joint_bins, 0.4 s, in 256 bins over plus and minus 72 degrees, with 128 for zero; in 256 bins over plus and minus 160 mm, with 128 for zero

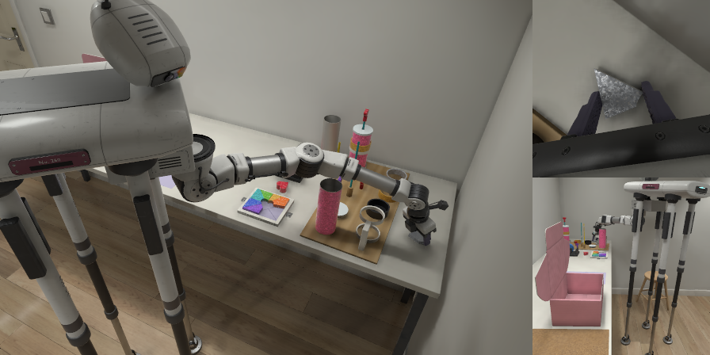R joints -12 86 106 47 99 60 -47, 986 -117 21, 36 4 -93, 11 -99 -1, 56. Torso joints 668. Base. Camera 195 -863 1003, 22 76 -61, 96 -28 0

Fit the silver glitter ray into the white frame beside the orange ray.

122 134 126 138 126 132 133 115 128 128 128 128
